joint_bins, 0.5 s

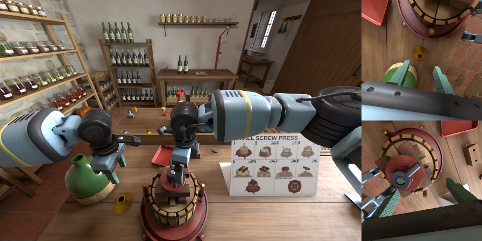R joints 122 15 -101 100 -80 80 9, 436 -11 254, 1 0 -100, 96 -27 1, 106. L joints 109 51 -88 119 91 -92 -22, 420 221 241, 0 1 -100, -100 0 0, 55. Torso joints 461. Base. Camera 167 -1 637, 83 0 -57, 0 -100 0

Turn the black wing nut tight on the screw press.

128 110 131 126 128 127 144 149 128 128 128 128 128 128 128 126 128 128 128 128
